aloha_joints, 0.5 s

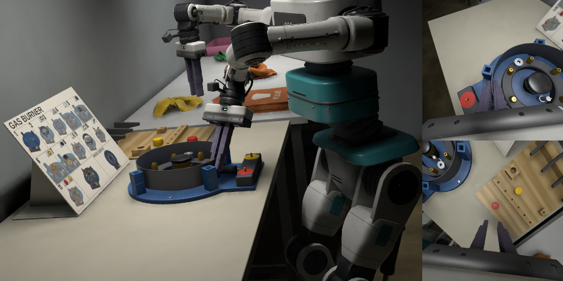R joints 113 85 -100 125 -81 99 30, 331 -369 177, 0 0 -100, 19 -98 0, 27. L joints 96 6 -113 112 -114 93 -32, 427 60 60, 47 30 -83, 61 -79 6, 7. Torso joints 344. Base. Camera 867 1586 587, -26 -92 -28, -94 31 -14
[1.678, 0.102, -1.972, 1.950, -1.998, 1.623, -0.561, 0.05, 1.968, 1.483, -1.738, 2.188, -1.409, 1.734, 0.519, 0.21, 0.344, 0.000, 0.000, 0.000]

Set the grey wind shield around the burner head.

[1.654, 0.098, -1.994, 1.942, -2.031, 1.606, -0.541, 0.00, 1.968, 1.483, -1.738, 2.188, -1.409, 1.734, 0.520, 0.21, 0.344, 0.000, 0.000, 0.000]
